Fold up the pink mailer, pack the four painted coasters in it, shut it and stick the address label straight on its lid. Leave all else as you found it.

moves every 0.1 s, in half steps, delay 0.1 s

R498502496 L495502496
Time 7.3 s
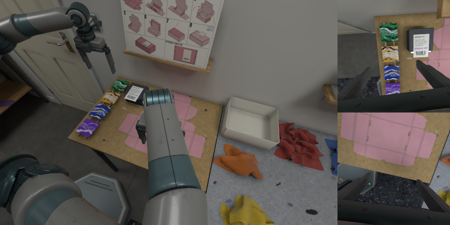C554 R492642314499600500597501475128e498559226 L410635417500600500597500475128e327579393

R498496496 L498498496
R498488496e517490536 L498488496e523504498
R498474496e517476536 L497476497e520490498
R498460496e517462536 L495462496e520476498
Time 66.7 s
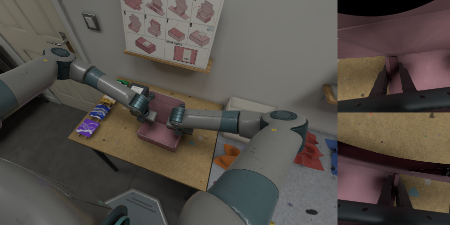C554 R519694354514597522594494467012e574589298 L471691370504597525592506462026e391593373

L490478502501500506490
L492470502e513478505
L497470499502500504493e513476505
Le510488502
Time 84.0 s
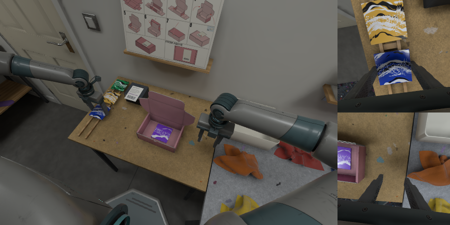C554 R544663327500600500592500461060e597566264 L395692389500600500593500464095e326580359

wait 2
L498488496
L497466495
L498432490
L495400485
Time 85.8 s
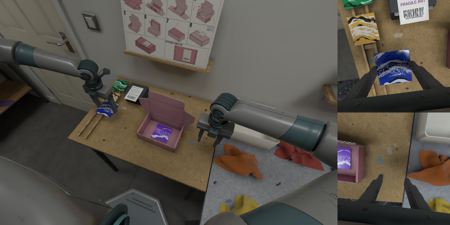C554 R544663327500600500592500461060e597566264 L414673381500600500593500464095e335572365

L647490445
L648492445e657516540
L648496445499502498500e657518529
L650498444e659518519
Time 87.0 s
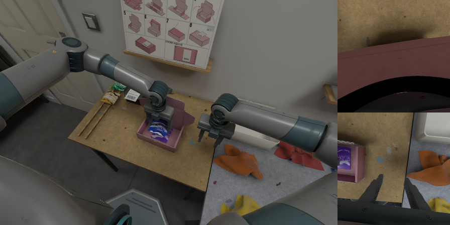C554 R545663327500600500592500461060e597566264 L490679354499600500592501461095e409582372

L500574500e514558483
L495556503e509544487
L496532500
L497516499500500500515
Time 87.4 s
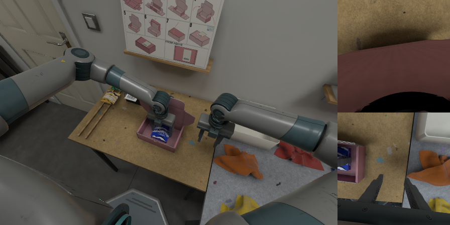C554 R544663327500600500592500461060e597566264 L491691355500600500592500461095e412591369

L497506497
hold
hold
hold
hold
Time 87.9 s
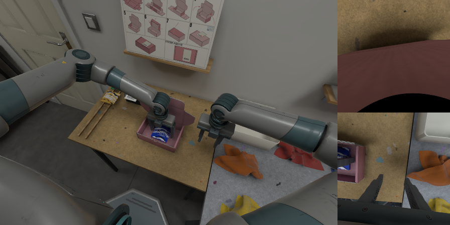C554 R544663327500600500592500461060e597566264 L491692355500600500592500461110e412592369

L497472497
L496440495500500500503
L490402498
L478388499e480434518
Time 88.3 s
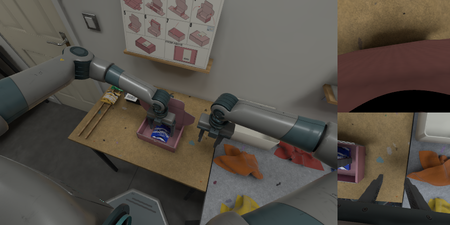C554 R544663327500600500592500461060e597566264 L491686354500600500592500461113e412590370

L441404516
L404436531
L371470544
L360488549e368488515
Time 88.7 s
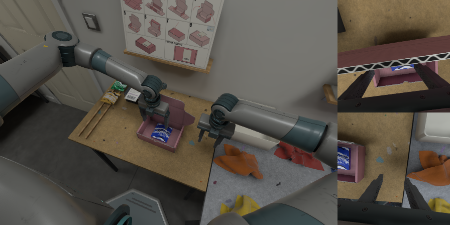C554 R545663327500600500592500461060e597566264 L483672357500600500592500461113e402578374

L356496551500500500503e366490507
L358498550e369490499
L358498550e372494491
L356500551e373490484
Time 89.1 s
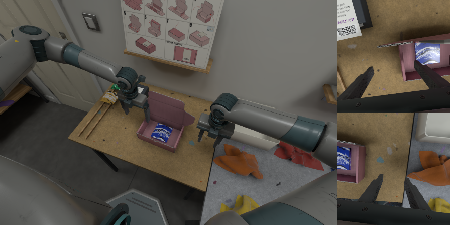C554 R544663327500600500592500461060e597566264 L456670367501600500592499461116e377575376

L359502557
L365502565
L380504584499498503500
L397506601499496503500
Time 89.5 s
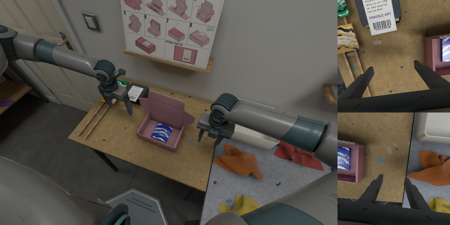C554 R544663327500600500592500461060e597566264 L435670376501600500592499461116e353572372

L411510616501494502500e471500489
L419510621
L425510619503494501500
L430508610
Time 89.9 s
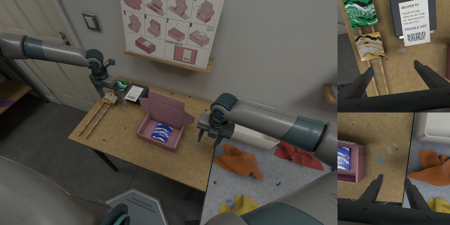C554 R544663327500600500592500461060e597566264 L418671396500600499593499463116e341571368

L438508595503496501500
L449506576502496499500
L469504547
hold
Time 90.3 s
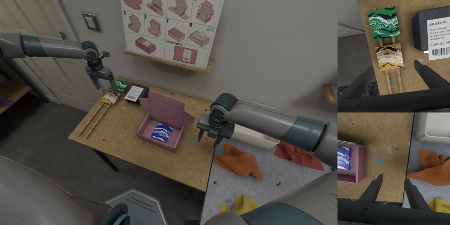C554 R544663327500600500592500461060e597566264 L406672415501600499594499466116e339572367

hold
L499500498501500502500
hold
hold
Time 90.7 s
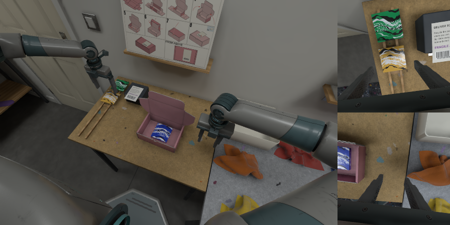C554 R544663327500600500592500461060e597566264 L405672417501600500594499466116e339573366

L498538501500498500500
L498574501500496500500e549548515
L496594502e556560516
L498586501e555556514
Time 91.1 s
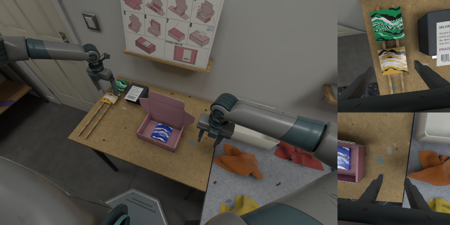C554 R544663327500600500592500461060e597566264 L405680417500600499595500467116e340575367

L500566500
L498550496
L497530495
hold
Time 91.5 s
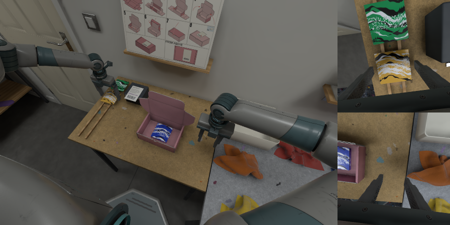C554 R544663327500600500592500461060e597566264 L405691418500600499595500468116e344582368

hold
hold
L499500498501500502470
hold
hold
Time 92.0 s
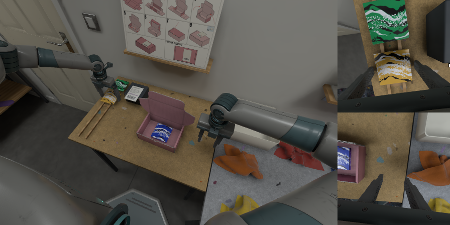C554 R544663327500600500592500461060e597566264 L405692417500600500595500468115e344583368

L498500496
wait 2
L498496496
L497476495
L497450493
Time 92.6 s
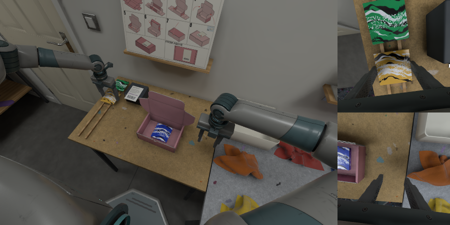C554 R544663327500600500592500461060e597566264 L405692417500600500595500468095e345583368

L497414488
L495394485e495454503
L496416486e504466505
L496454491e517486508
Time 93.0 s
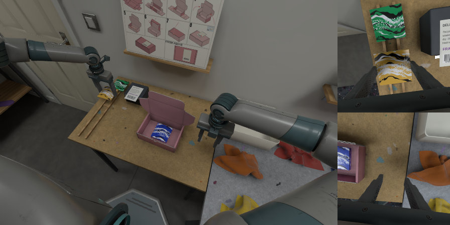C554 R544663327500600500592500461060e597566264 L405678416500600500595500468095e340576367

Le530506513
L499498498500500500500
hold
hold
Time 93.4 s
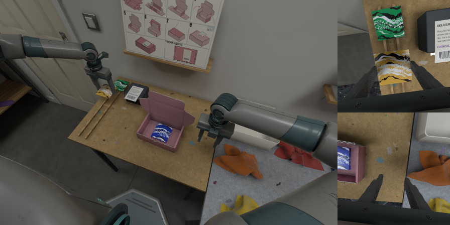C554 R544663327500600500592500461060e597566264 L405674416500600500595500468095e339573366

hold
hold
L527496454
L555492413500502500500
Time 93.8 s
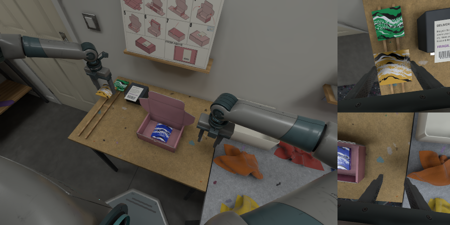C554 R544663327500600500592500461060e597566264 L405674416500600500595500468095e338573366

L576490379
L579488371500504500500e547502520
L580488368
L582490372497504499500
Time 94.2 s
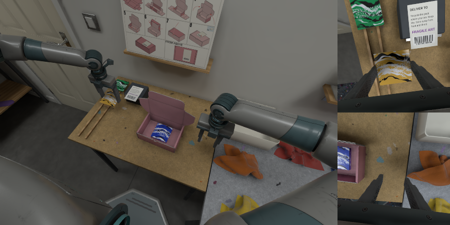C554 R544663327500600500592500461060e597566264 L417672396500600501594501466095e340572367

L593492382
L606494396498504501500e608518534
L622498415e633520535
L633500430e645516532
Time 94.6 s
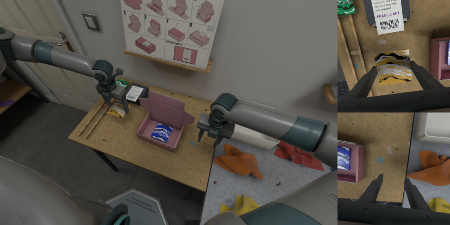C554 R544663327500600500592500461060e597567264 L434671377500600501594500465095e350573371

L639502438499504498500e654524523
L640500442499504498500e654524514
L640500442e650526505
L639500442e650524496
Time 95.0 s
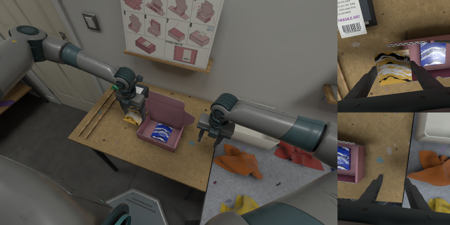C554 R544663327500600500592500461060e597566264 L458671366499600500593501463095e375575376

L637502443502504499500e653526487
L633510445e647528478
L611534453
L582562467499502498500
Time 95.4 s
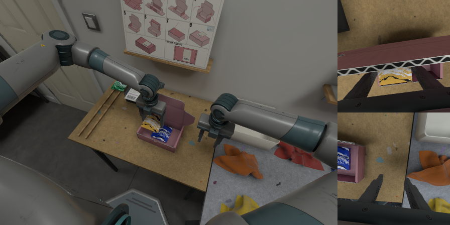C554 R544663327500600500592500461060e597566264 L482672357499600500592501461095e400578374

L543578484
L517582494
L500568500
L496552500
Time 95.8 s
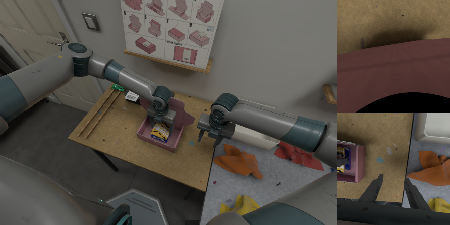C554 R544663327500600500592500461060e597566264 L491685354499600499592500461095e412587370

L496530500
L497514499502500499515
hold
hold
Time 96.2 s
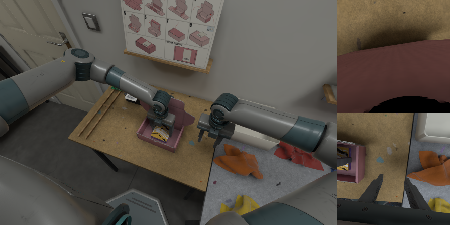C554 R544663327500600500592500461060e597566264 L491690355500600500592500461095e412591369

hold
hold
hold
hold
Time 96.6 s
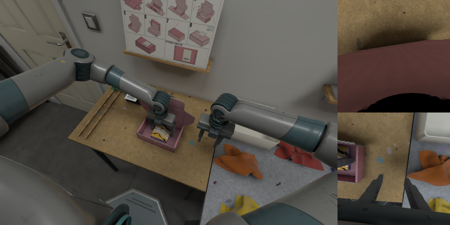C554 R544663327500600500592500461060e597566264 L491690355500600500592500461110e412591369

hold
hold
hold
L495500498e507502497
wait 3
L496472495
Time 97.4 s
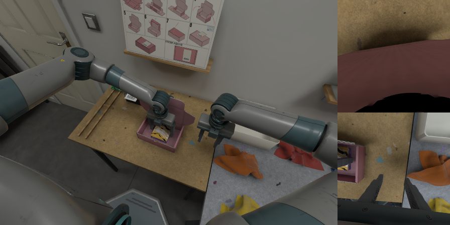C554 R544663327500600500592500461060e597566264 L491690355500600500592500461110e412590369

L494440496500500500503
L482404499
L461392507e464436521
L422414523502500499500e426442526
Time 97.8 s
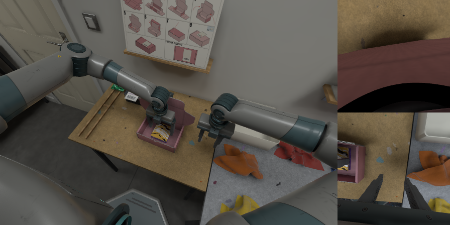C554 R544663327500600500592500461060e597566264 L490684355500600500592500461113e410585371

L385450538504500498500
L359482548505500497500
L350496552505500497500
L350498552506500499503e359490501
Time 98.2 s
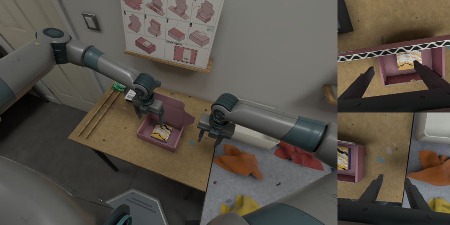C554 R544663327500600500592500461060e597566264 L474670361502600503592499461113e392576376

L353498553506500499500e360488492
L353498553508500498500e360484483
L354500556
L367502575506498499500
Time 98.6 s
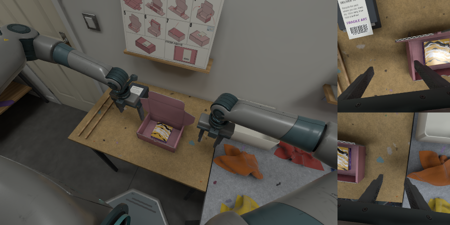C554 R544663327500600500592500461060e597566264 L451670369503600506592499461116e365573375

L389502598508496498500
L420504623508494498500e450498483
L445506638508492498500e487500495
L463506649508492498500e516504506
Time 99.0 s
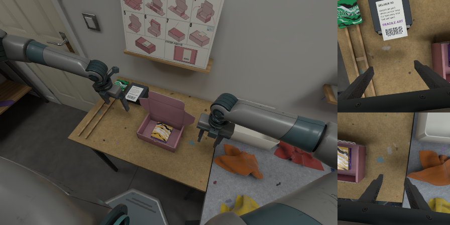C554 R544663327500600500592500461060e597566264 L428670386505599511593500462116e344571369

L469506651508492498500e532512512
L469506651508492498500e545518517
L468506649508490498500e555524519
L470506644508492498500e565528521
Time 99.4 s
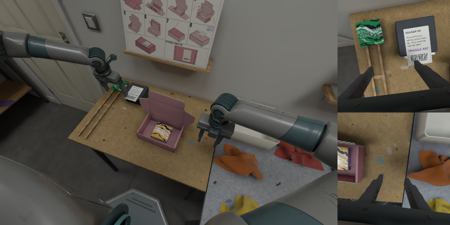C554 R544663327500600500592500461060e597566264 L422671413505599514594500467116e344571369

L471504632508492498500e569534521
L476504615508494498500e574534521
L481504592507494497500e574532521
L489502558e562526515
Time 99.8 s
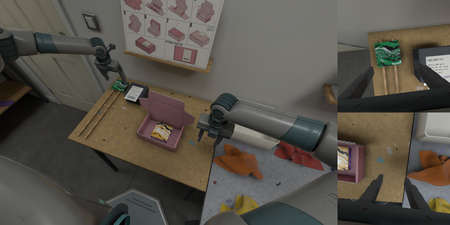C554 R544663327500600500592500461060e597566264 L417672435505598517596500471116e350573371

Le550528512
hold
hold
hold
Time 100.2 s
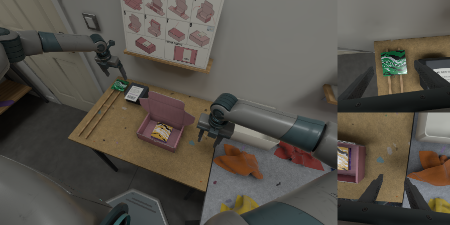C554 R544663327500600500592500461060e597566264 L415672445506598520596500473116e352574372

hold
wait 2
L503500497
hold
hold
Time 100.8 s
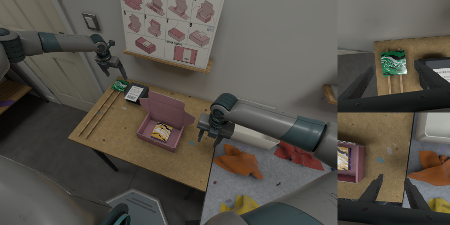C554 R544663327500600500592500461060e597566264 L416672445506598520596500473116e353574371

L498500496
hold
hold
L497538497
L496574500501502502500
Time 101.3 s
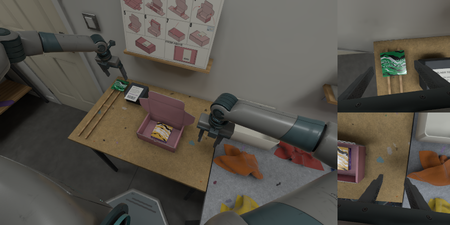C554 R544663327500600500592500461060e597566264 L416672445506598520596500473116e353575372

L496594500
L498584501e569568506
L498564496e562556505
L499548494e556548503
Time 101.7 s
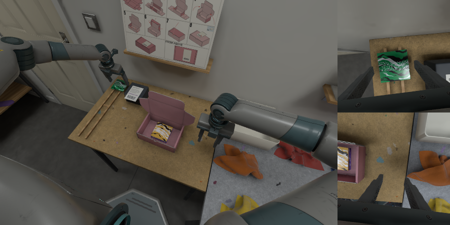C554 R544663327500600500592500461060e597566264 L416685446506598520596500472116e357583372

L497528495e550540503
hold
hold
hold
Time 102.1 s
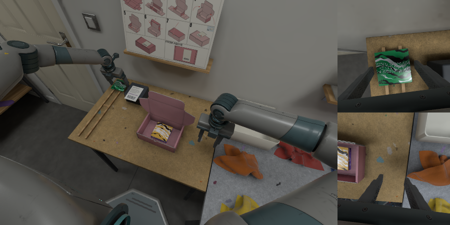C554 R544663327500600500592500461060e597566264 L416692446506598520596500472116e359586372

L498498496500500500470
hold
hold
hold
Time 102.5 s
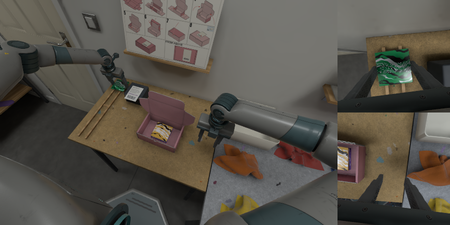C554 R544663327500600500592500461060e597566264 L416692446506598520596500472095e359586372

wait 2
L497486495
L497464493
L496430491
L496398486
L497400484e506460508
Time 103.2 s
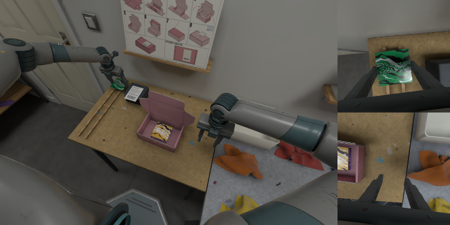C554 R544663327500600500592500461060e597566264 L415689445506598520596500472095e356583372

L497434488e516478506
Le533502509
hold
hold
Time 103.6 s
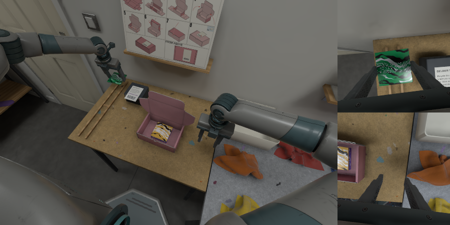C554 R544663327500600500592500461060e597566264 L415674444506598520596500472095e352575371

hold
L497498495
hold
L496496495
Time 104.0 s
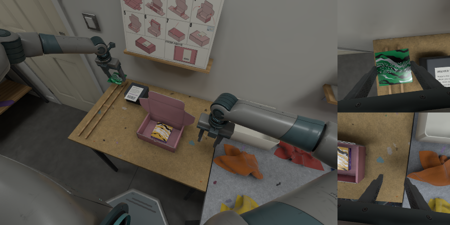C554 R544663327500600500592500461060e597566264 L415674444506598520596500472095e352575371

hold
hold
L497498495
hold
hold
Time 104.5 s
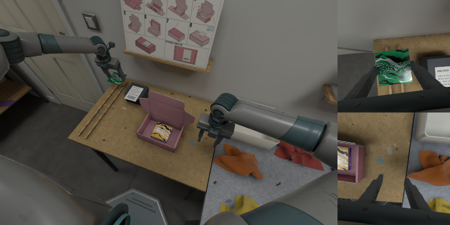C554 R544663327500600500592500461060e597566264 L415674444506598520596500472095e352575371

L510498445500502500500
L521494393500504500500e493496499
L531492353e480490494
L531490343500504500500e481494493
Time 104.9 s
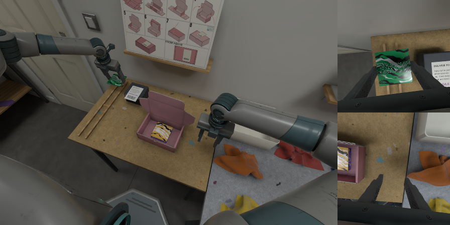C554 R544663327500600500592500461060e597566264 L416674437506598520596500471095e348574370

L532492340498504501500e492500497
L533494342498504501500e500504500
L532494342498504501500e511508504
L533494344498504501500e519512507
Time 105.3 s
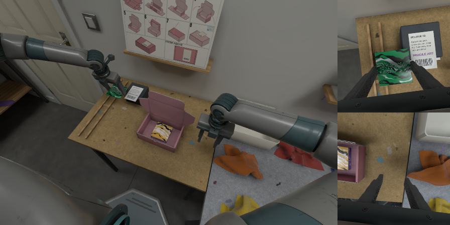C554 R544663327500600500592500461060e597566264 L421672413506598521595500469095e342571368

L540494345497504499500e532516512
L555496351497504499500e556520520
L583498375498504501500e597524532
L611500402498504501500e632526538
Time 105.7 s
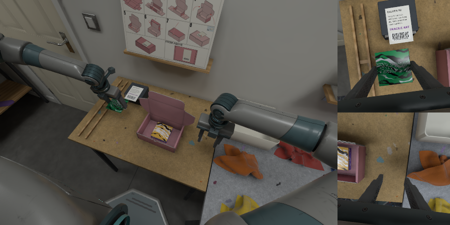C554 R544663327500600500592500461060e597566264 L429670384507598521594500467095e343573368

L635502424498506501500e658524537
L643502434e663526528
L647502436500504500500e665526518
L646500439499504498500e662524507
